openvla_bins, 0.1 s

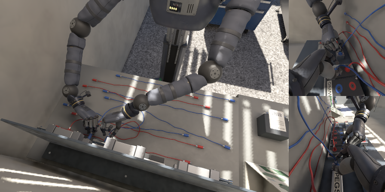R -259 174 791, -1 99 16, 92 7 -39, 7, tips 15 31 125, 16 62 126, 7 44 74, -10 40 66, -21 39 60. L -166 177 747, -28 93 22, 96 29 0, 8, tips 15 -30 124, 15 -64 125, 7 -43 74, -10 -40 66, -22 -39 59. Base. Camera 848, -1 -48 -88

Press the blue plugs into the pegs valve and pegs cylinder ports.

128 128 127 127 128 129 0 128 130 128 128 127 128 128 128 128 128 128 128 128 128 128 129 128 128 128 128 128 10 127 127 128 128 129 128 128 128 128 128 128 128 128 128 128 128 128 128
